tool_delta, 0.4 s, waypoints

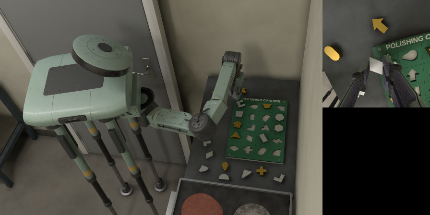R 85 1500 1267, 0 100 1, 87 0 -49, 26. Base. Camera 1578, -15 76 63, 98 19 0

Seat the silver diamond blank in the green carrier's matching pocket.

R376599502500499485494 B500500500
